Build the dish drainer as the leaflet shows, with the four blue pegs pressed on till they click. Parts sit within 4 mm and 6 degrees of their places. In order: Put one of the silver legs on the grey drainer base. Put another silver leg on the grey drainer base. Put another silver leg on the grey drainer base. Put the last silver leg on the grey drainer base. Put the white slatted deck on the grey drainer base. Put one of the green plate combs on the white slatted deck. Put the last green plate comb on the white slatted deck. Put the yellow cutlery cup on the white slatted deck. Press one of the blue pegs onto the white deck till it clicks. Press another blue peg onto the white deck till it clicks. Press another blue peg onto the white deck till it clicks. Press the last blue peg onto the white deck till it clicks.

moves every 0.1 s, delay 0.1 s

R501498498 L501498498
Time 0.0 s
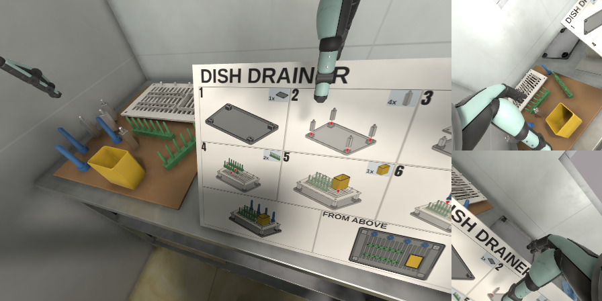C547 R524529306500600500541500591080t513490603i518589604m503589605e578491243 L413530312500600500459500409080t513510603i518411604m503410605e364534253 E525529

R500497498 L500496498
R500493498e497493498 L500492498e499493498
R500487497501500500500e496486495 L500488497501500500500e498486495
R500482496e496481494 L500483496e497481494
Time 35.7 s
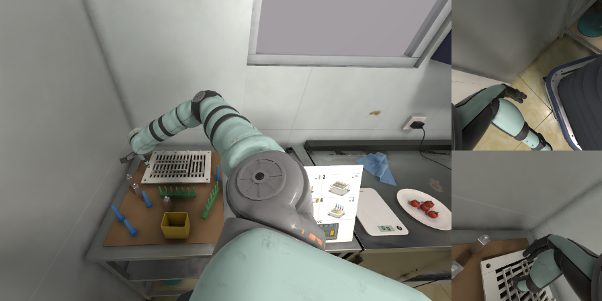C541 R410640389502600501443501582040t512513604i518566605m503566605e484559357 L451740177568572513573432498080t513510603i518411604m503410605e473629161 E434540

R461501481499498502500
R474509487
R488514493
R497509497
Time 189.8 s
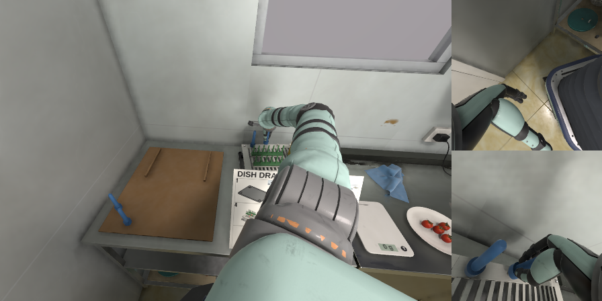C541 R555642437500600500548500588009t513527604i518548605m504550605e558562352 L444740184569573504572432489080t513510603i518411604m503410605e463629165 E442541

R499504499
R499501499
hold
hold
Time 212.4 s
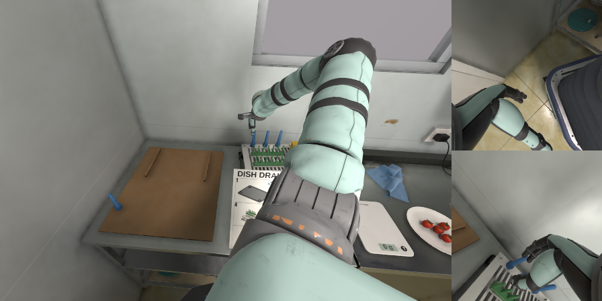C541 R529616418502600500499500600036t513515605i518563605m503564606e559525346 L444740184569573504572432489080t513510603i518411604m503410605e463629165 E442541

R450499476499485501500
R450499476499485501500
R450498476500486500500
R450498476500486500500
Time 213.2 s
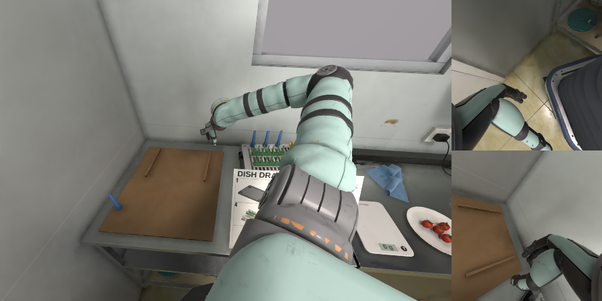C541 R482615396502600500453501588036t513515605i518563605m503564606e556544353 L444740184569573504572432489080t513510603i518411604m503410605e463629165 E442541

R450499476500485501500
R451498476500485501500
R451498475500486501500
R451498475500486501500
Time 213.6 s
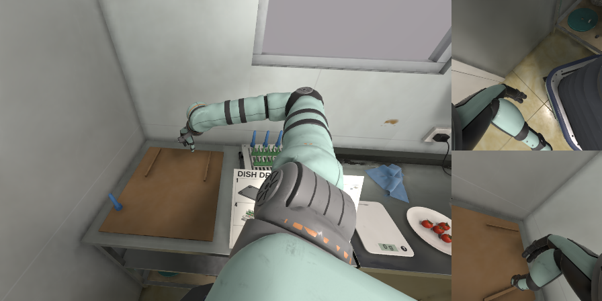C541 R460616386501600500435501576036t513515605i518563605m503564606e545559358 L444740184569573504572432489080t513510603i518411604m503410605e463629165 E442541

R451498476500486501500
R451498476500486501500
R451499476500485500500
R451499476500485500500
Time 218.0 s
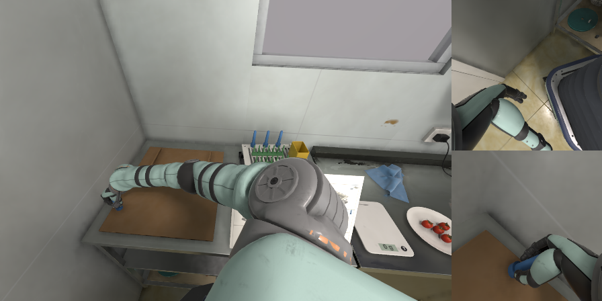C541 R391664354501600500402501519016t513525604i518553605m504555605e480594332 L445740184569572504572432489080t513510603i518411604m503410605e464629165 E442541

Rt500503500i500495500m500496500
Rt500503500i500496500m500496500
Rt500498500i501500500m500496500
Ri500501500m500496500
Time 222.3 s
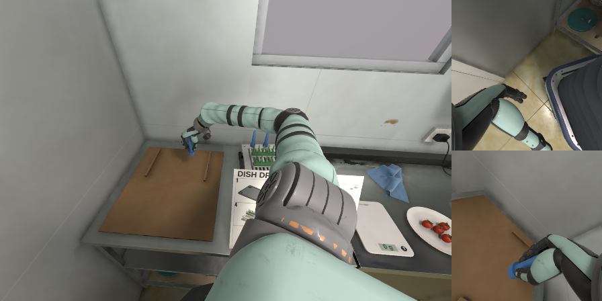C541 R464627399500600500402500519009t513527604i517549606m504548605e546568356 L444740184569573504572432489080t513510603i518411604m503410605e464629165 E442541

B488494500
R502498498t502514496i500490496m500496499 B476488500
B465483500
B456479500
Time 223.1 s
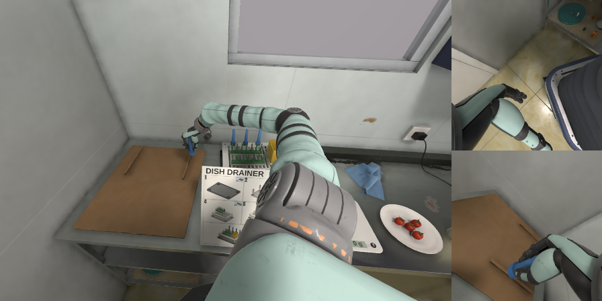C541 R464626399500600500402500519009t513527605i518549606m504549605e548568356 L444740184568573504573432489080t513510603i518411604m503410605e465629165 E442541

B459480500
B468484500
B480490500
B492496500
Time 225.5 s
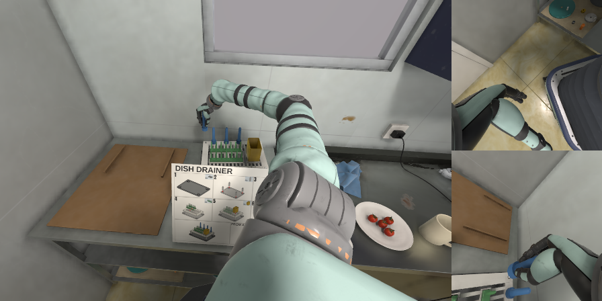C541 R479611425501600499423501564009t513527604i517549606m503548605e545559358 L444740184569573504572432489080t513510603i518411604m503410605e463629165 E442541

R525499525502519500500
R529499522502518499500
R532498518501518499500
R533498515501518499500
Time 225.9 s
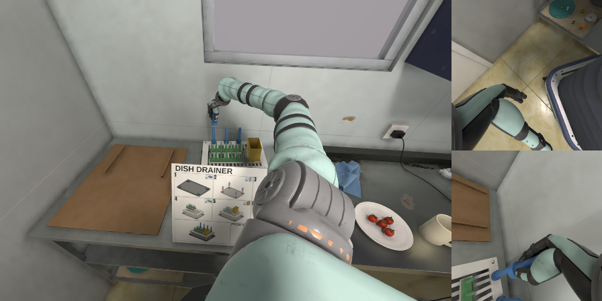C541 R492612438501600500447501585008t513528604i518549605m503548605e544559358 L444740183569573504572432489080t513510603i518411604m503410605e464629165 E442541

R534498511501518499500t501511496i499492497
R535498508500518500500t501510497i499493498m500497499
R536498504500518500500t501509497
R536499502501518499500m500498499
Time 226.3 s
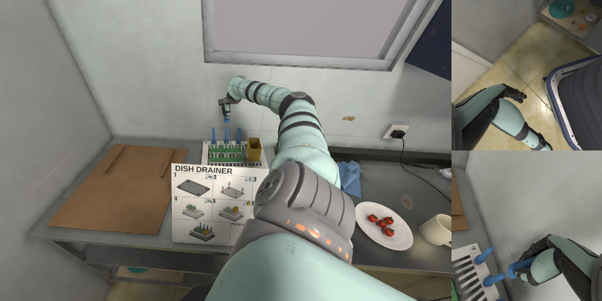C541 R507612443501600499472501596009t513527604i518549605m503548605e549555357 L444740183569573504572432489080t513510603i518411604m503410605e463629165 E442541

R536501500501518499500
R536504499500518499500
R534509499500517499500
R532514500500517500500
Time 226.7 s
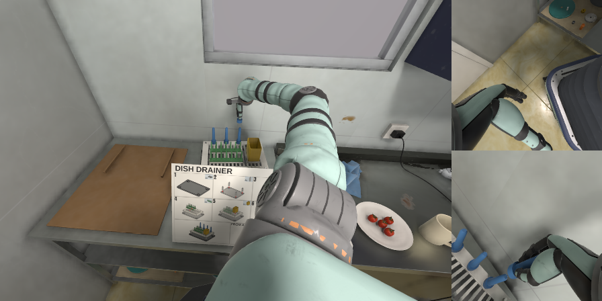C541 R521613444501600500496500600009t513527604i518549606m503549605e553552355 L444740184569573504572432489080t513510603i518411604m503410605e463629165 E442541

R528523500500518500500
R523531499500517499500
R517536499501514499500t501511497i499492497m500497499
R511538499501510499500t501513496i499491496
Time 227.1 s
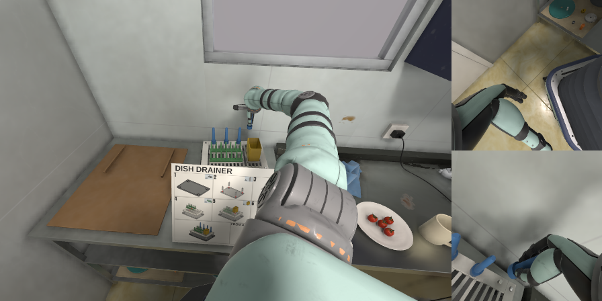C541 R535626444501600499525500597009t513527604i518549606m503549605e552559355 L444740184569573504572432489080t513510603i518411604m503410605e463629165 E442541

R506531499500505499500t502514495i499490496m500496498
R502522499t502514496
R500511498t502512497i499492497m501497499
R499503498t501510498i499493498m501498500
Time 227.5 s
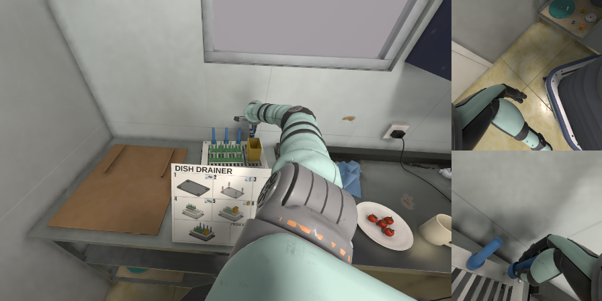C541 R537639444502600499532501595008t513527604i518548605m503548605e549567355 L444740183569573504572432489080t513510603i518411604m503410605e463629165 E442541

Rt501510497m501498499
hold
hold
hold
R500500499501500500500
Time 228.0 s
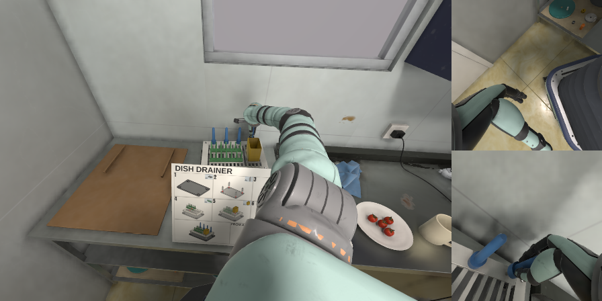C541 R537639444502600499532500595009t513527604i518549606m504549605e549568355 L444740183569573504572432489080t513510603i518411604m503410605e463629165 E442541

R501502499501500501500
R501504499
R500504499
R499504499
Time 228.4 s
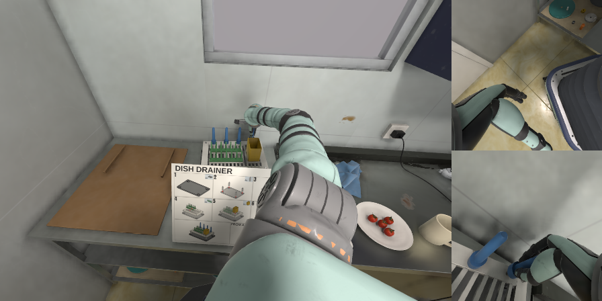C541 R537641444501600500532500595009t513527604i518549606m504549605e548569355 L444740184569573504572432489080t513510603i518411604m503410605e463629165 E442541

R500504499
R500502499
hold
hold
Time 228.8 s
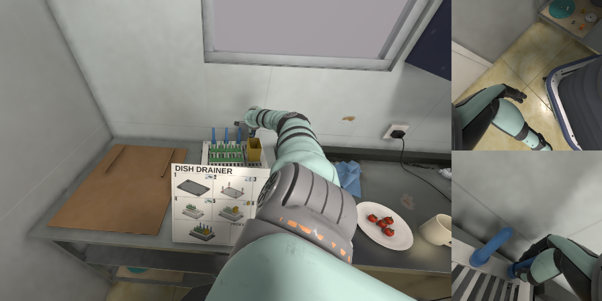C541 R537643444501600500532500595009t513527604i518549606m504549605e548570355 L444740184569573504572432489080t513510603i518411604m503410605e463629165 E442541

R500503499
R500507499
R499508499t501511497i500492497
R499509499t501513496i500491496m500497499
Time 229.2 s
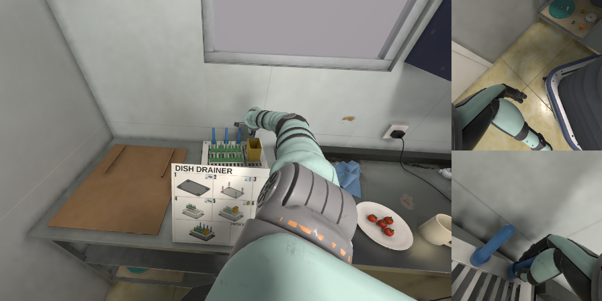C541 R537645444501600500532500595009t513527604i518549606m504548605e546572356 L444740184569573504572432489080t513510603i518411604m503410605e463629165 E442541

R500511499t501514495i499490496
R500512499
R500510500t502514496
Rt501514496i500491497m500496499
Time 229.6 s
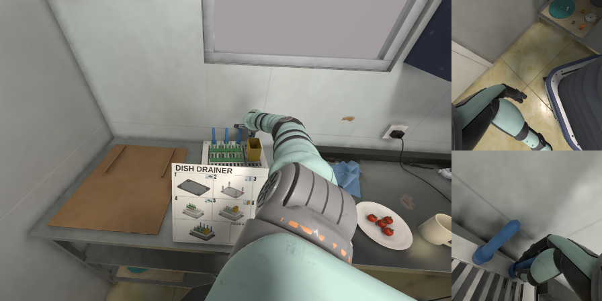C541 R537647445501600501532499595008t513527604i517548605m504548605e545574356 L444741184569572504572432489080t513510603i518411604m503410605e464629166 E442541

hold
hold
R500505500
R500500500
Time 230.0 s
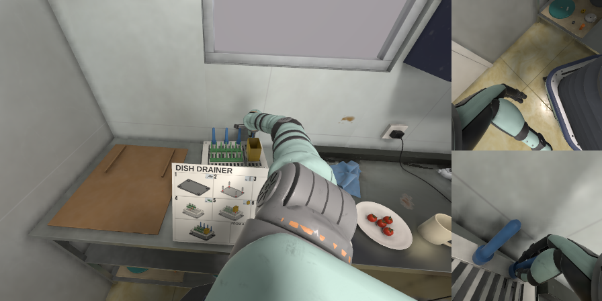C541 R537646445501600500532499595008t513528604i519548605m503548605e545574356 L444741184569572504572432489080t513510603i518411604m503410605e464629166 E442541

R500497500
R500494500
R500494499
hold
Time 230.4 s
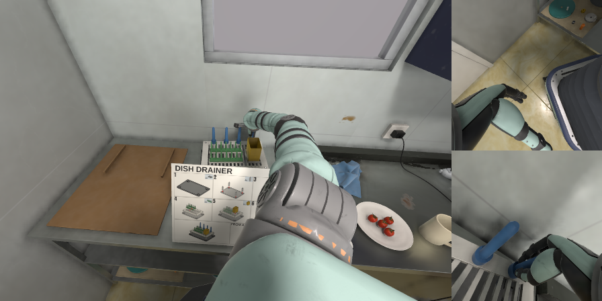C541 R537646444501600500532500595008t513527604i519548605m503549605e546572355 L444740183569573504572432489080t513510603i518411604m503410605e463629165 E442541

R500495498
hold
Rt501511497i499493498m500496498
R500498499t500504499i499497499m500499499
R500499499t500499500i500501500m500501500
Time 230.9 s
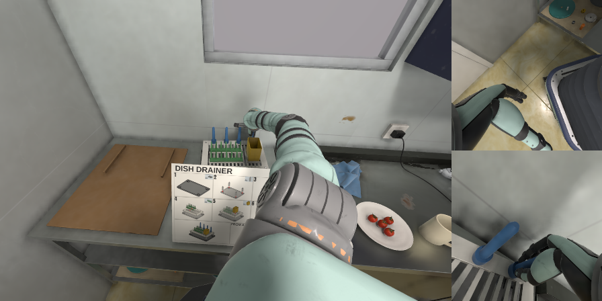C541 R537645444501600500532500595008t513527604i519548605m503549606e547572355 L444740183569573504572432489080t513510603i518411604m503410605e463629165 E442541

R500499499t500499500
R500499499t500499500i500502500m500502500
Rt500499500i500502500m500503500
Rt500496500i500506500m500506500
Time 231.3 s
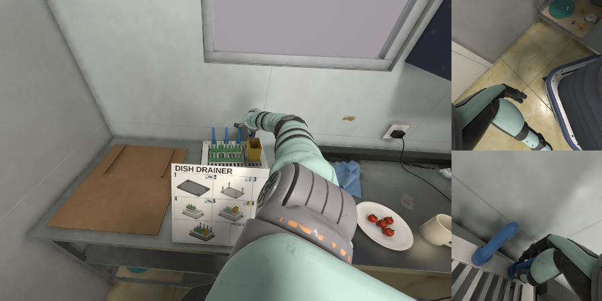C541 R537646444501600500532500595013t512525605i519550606m503550605e546573355 L444740184569573504572432489080t513510603i518411604m503410605e463629165 E442541

R500499499t500489500i500511500m500511500
Ri499512500m500511500
Rt500494500
R500491498e503491501
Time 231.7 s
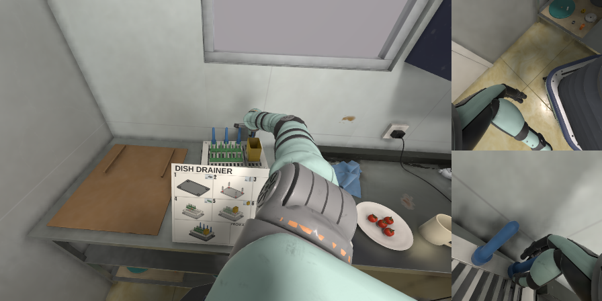C541 R537646444501600500532500595031t512517605i519560606m503560606e546573355 L444740183569573504572432489080t513510603i518411604m503410605e463629165 E442541

R500480498
R500469499
R500459499t500501500i500499500m500499500
R499452495t500496500i500504500m500505500
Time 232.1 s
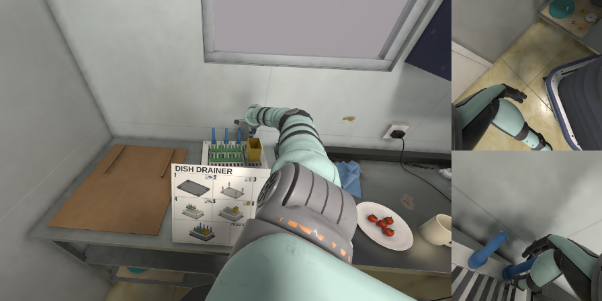C541 R537637444501600500532499595036t512515605i518564606m503564606e551563355 L444740183569573504572432489080t513510603i518411604m503410605e463629165 E442541

R499450490500500500500t500490500i500510500m500510500
R499455480t500488500i500512500m500512500
R497463467
R496472459
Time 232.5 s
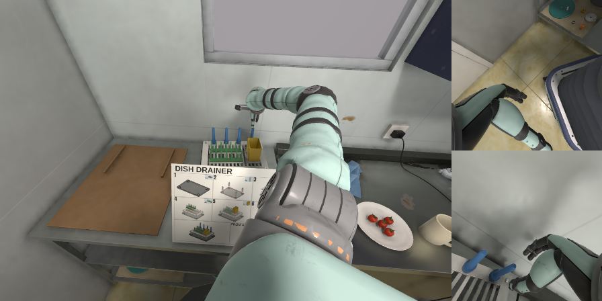C541 R537617438501600501532498595056t512505605i518574606m503574606e559542351 L444740183569573504572432489080t513510603i518411604m503410605e463629165 E442541

R497479458
R498485464
R498489473
R498493483
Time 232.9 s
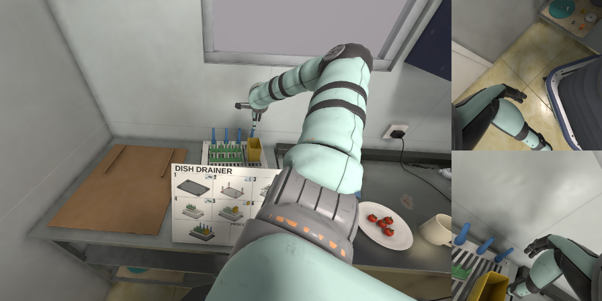C541 R536609423501600502532498595061t512503605i518576606m503576606e559526346 L444740184569573504572432489080t513510603i518411604m503410605e463629165 E442541

hold
R500498498
hold
hold
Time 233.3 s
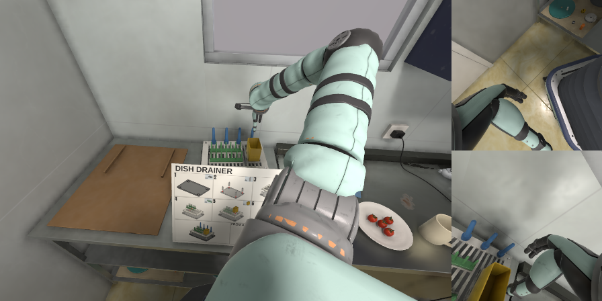C541 R535608419501600501532499595061t512502605i518576606m503576606e558521344 L444740184569573504572432489080t513510603i518411604m503410605e463629165 E442541

hold
hold
hold
hold
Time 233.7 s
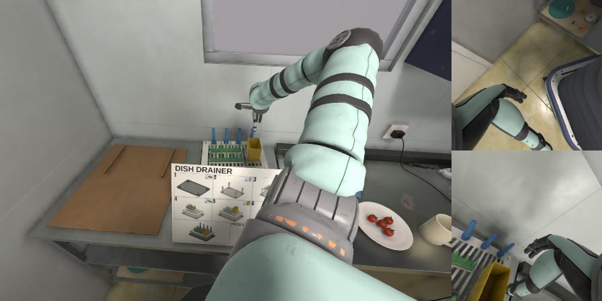C541 R535608419501600500532499595061t512502605i518576606m503576606e558521344 L444740184569573504572432489080t513510603i518411604m503410605e463629165 E442541

hold
hold
hold
hold
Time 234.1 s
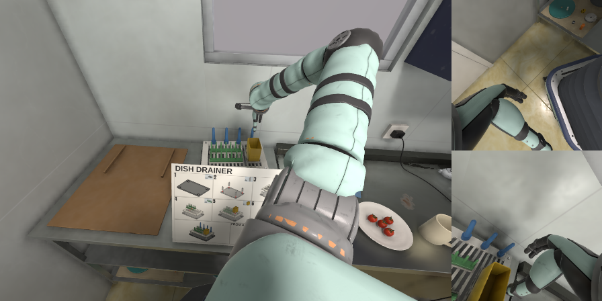C541 R535608419501600500532499595061t512502605i518576606m503576606e558521344 L444740184569573504572432489080t513510603i518411604m503410605e463629165 E442541

done
